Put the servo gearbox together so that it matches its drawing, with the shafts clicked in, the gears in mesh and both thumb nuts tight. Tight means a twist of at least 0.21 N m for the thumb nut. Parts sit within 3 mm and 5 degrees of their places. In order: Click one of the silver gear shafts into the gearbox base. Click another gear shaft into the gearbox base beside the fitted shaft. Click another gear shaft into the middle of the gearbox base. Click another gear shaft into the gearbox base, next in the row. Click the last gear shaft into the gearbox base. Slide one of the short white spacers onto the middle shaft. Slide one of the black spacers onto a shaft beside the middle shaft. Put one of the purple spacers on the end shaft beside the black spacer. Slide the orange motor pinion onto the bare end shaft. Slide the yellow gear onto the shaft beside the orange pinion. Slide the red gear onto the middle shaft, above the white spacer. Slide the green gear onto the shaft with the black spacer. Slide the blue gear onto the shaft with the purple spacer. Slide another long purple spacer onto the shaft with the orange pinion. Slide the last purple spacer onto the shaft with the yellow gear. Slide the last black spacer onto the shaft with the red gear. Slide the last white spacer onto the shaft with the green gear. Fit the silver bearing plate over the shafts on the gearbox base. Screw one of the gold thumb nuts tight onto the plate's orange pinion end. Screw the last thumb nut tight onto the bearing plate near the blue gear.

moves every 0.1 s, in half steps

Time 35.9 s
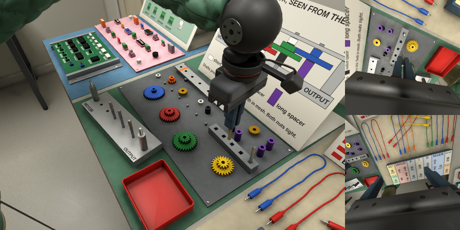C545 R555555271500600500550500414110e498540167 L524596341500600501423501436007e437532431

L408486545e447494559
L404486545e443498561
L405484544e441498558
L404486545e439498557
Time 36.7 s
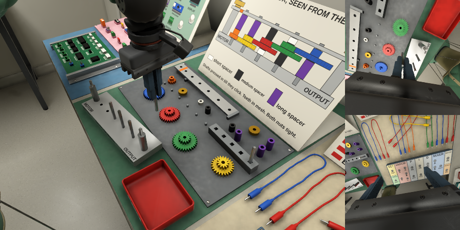C545 R555555271500600500550500413110e498540166 L482591361501600500423501436007e405527458

L404486545e424506548
L404486545e421510547
L410488544e423512543
L417488540e429512537
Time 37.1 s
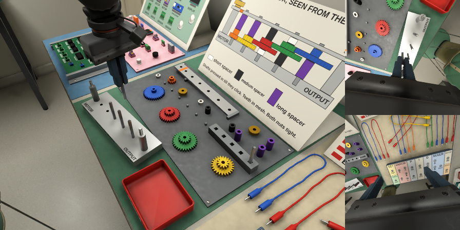C545 R555554271500600500550500413110e498540166 L463589371500600500423501436007e386528468

L433494533e445514528
L450506525e459516522
L460534519e474526520
L464554517e480534521
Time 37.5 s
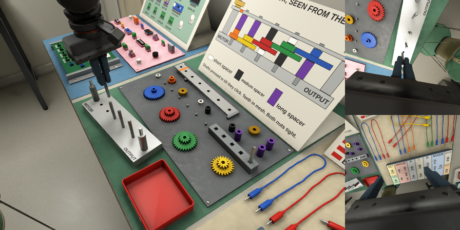C545 R555555271500600500550500413110e498540166 L452593376500600501423500436007e375531474

L469552514
L475540513
L485520506
hold
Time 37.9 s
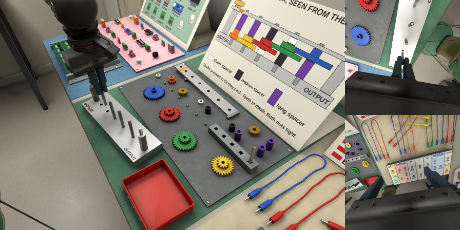C545 R555555271500600500550500414110e498540166 L448601378500600500423500436007e372536477

hold
hold
hold
hold
hold
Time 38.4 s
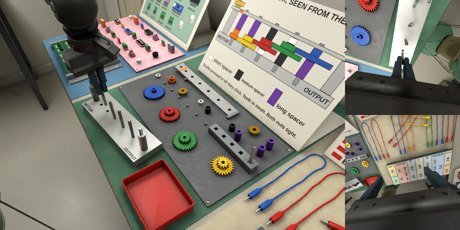C545 R555555271500600500550500413110e498540166 L448601378500600501423500436007e372536477

hold
L497512499
L496526500
L497526502
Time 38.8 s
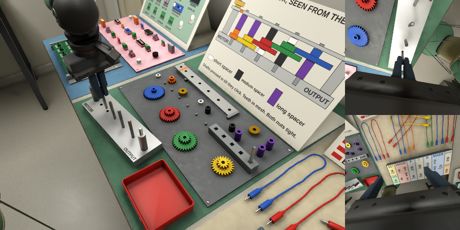C545 R555555271500600500550500413110e498540166 L448605378500600501423500436007e372538477

L497520502
L496520500
L496522500e510512501
L497522502e510510501
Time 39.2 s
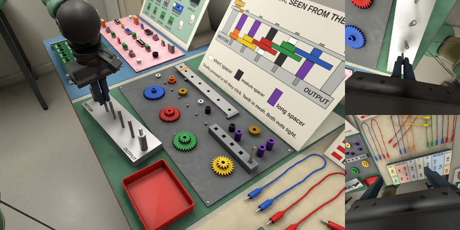C545 R555555271500600500550500413110e498540166 L448610378500600500423500436007e373540478

L497516502e510510501
L497514502e510510501
hold
hold
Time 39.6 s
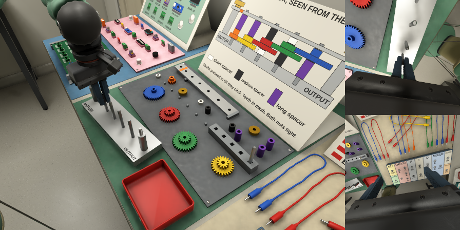C545 R555555271500600500550500413110e498540166 L448610377500600500423500436007e373540478

hold
L497504502
L497496502
L497494502
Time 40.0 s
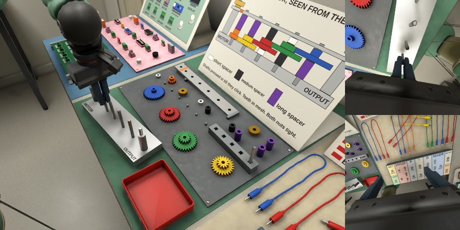C545 R555555271500600500550500413110e498540167 L448610378500600500423500436007e373540478

hold
hold
hold
L497498499
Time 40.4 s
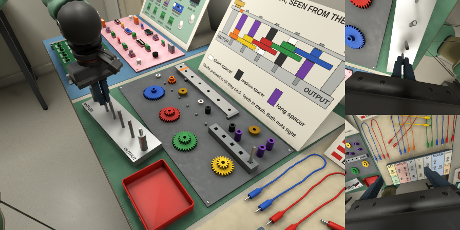C545 R555555271500600500550500413110e498540166 L448610377500600500423500436007e373540478

hold
hold
hold
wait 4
L498498501500500500517
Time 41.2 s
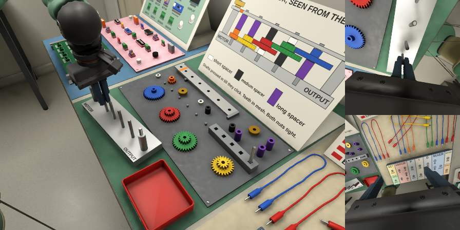C545 R555555271500600500550500413110e498540166 L448610377500600501423500436007e374540478

hold
hold
hold
hold
L496482500
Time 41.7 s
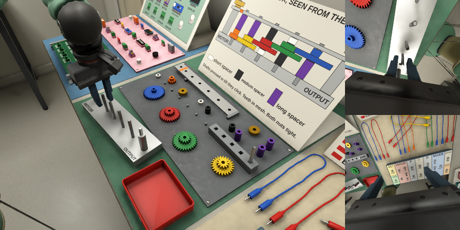C545 R555555271500600500550500413110e498540166 L448609377499600501423500436024e374540478

L496458500
L505450497499502498500
L520456491
L544474476500500500500e554484477
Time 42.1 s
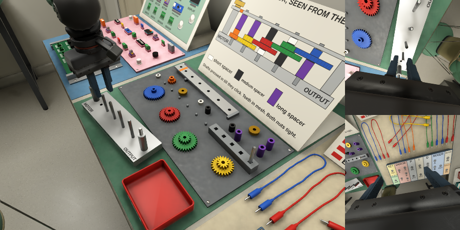C545 R555554271500600500550500413110e498540166 L451600376500600500423500436024e374537476

L568488462e584482464
L582496454e596488457
L588498453e598494454
L592498450e598494449
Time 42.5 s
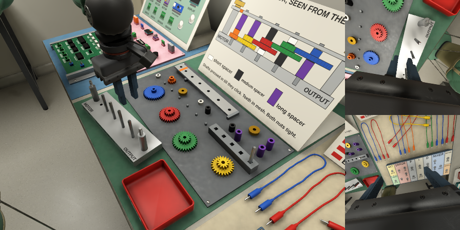C545 R555555271500600500550500413110e498540166 L470600366499600500423500436024e393533468

L592496450
L590496451
L590496451
L592496450e586504437
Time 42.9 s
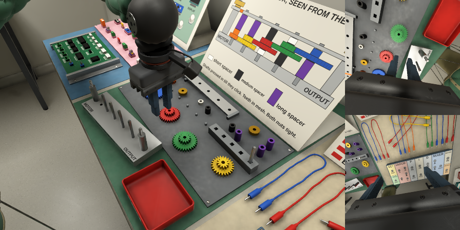C545 R555555271500600500550500414110e498540166 L491600355499600500423500436024e412532456

L590496451e581504436
L590496451e580510434
L588496453e577514434
L590496451e577516429
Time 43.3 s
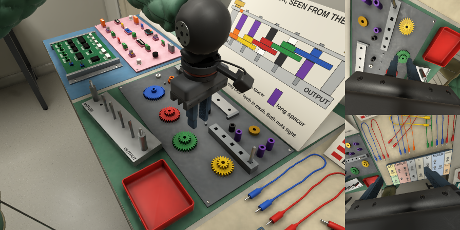C545 R555555271500600500550500413110e498540166 L511599344499600500423500436024e428532442

L592496450e575516423
L588498453e569518424
L586496454e566522424
L571496463e554520433
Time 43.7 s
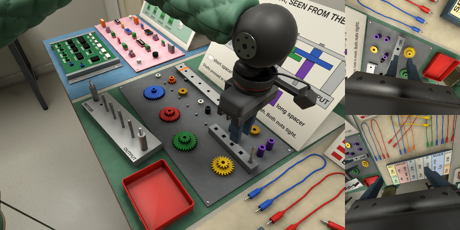C545 R555555271500600500550500414110e498540167 L531599333499600500423500436024e442534426

L549496473e539518449
L527496486e527516468
Le516512484
hold
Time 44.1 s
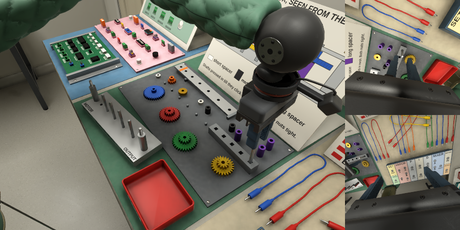C545 R555555271500600500550500414110e498539167 L537599330500600500423500436024e447535419

hold
hold
hold
hold
L498496501
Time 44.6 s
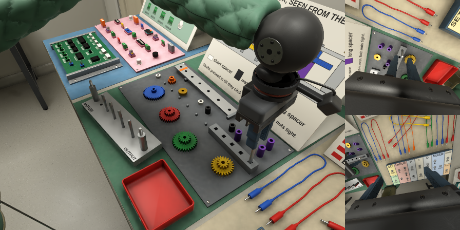C545 R555555271500600500550500413110e498540166 L537599330500600500423500436024e447535420

hold
hold
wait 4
L497512499
L497528499
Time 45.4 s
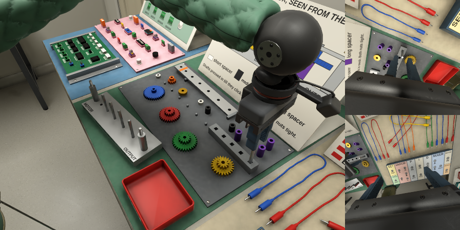C545 R555555271500600500550500413110e498540167 L537600330500600500423500436024e447536420

L497536502
L497532502
L498530501e512522493
L497524499
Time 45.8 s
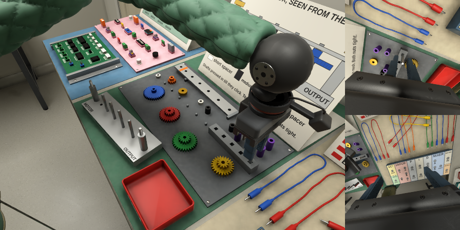C545 R555555271500600500550500414110e498540167 L537609330500600500423500436024e448540420

L497512499
hold
hold
L497496502500500500477
hold
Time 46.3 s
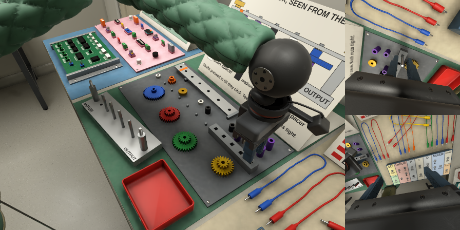C545 R555555271500600500550500413110e498540167 L537611330500600501423500436024e448541420

hold
hold
hold
hold
L498484501
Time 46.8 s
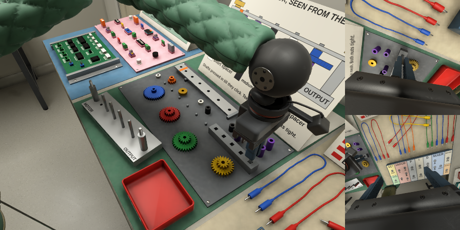C545 R555555271500600500550500413110e498540167 L537611330500600501423500436007e448541420

L498470501
L496454500
L494446501e500484488
L482450508e493482500
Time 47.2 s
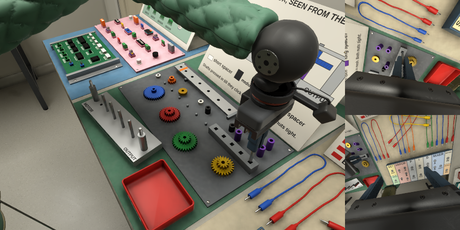C545 R555555271500600500550500413110e498540167 L537602330500600500423500436007e447537420

L467458519e484486516
L441472535e471492541
L416482547e456494559
L406486553e446494567
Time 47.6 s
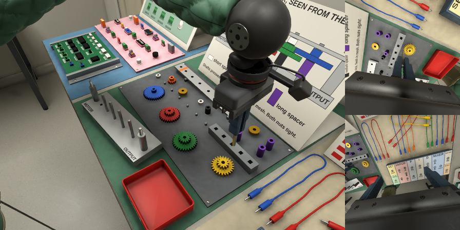C545 R555555271500600500550500414110e498540167 L525596337500600501423501436007e438532430

L403486553e444496566
L403488553e443500564
L406488553e439500562
L404488554e434500562
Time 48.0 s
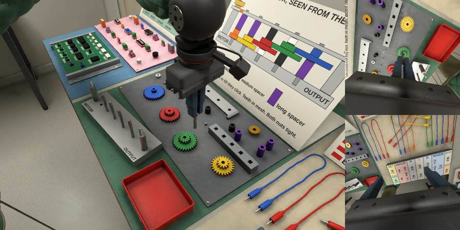C545 R555555271500600500550500413110e498540166 L505594349500600500423501436007e423529445

L403486555e431502560
L403486555e428504559
L403488555e424506556
L405488552e424506552
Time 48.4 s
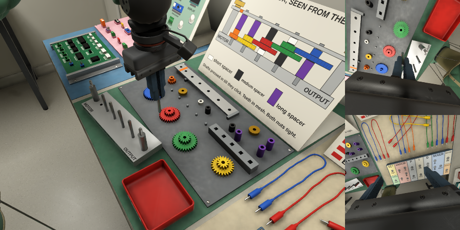C545 R555554271500600500550500414110e498540166 L484591361501600500423501436007e405529459

L404488554e416510554
L404486554e416510547
L403486555e409512547
L408488552e413518542
